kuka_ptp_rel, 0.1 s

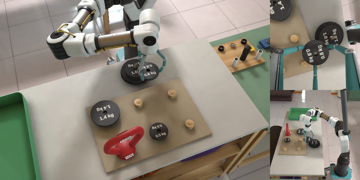R joints 111 45 -79 111 -80 103 117, 489 -121 120, 1 0 -100, -65 76 -1, 92, tips 0 -50 199, 46 27 199, -46 28 199. Torso joints 177. Base. Camera 1212 -444 1112, -53 19 -82, 35 94 -1

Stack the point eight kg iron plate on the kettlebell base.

PTP_REL {A1 0.01, A2 1.85, A3 0.15, A4 3.60, A5 0.92, A6 -0.44, A7 1.80}
GRIP(77.4)
